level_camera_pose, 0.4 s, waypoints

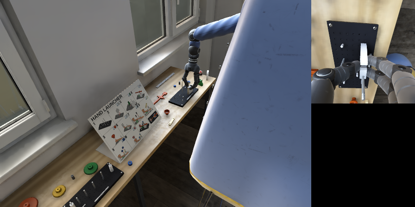R 183 870 1280, -12 96 -25, 82 -4 -57, 8, tips 0 -15 176, 15 15 178, -15 15 178. Base. Camera 1701, -5 62 78, 100 8 0
R546717570488596475582496443008t500500500i500500500m500500500 B500500500

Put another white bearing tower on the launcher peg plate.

R546717570488596475583495444009t500498500i500502500m500502500
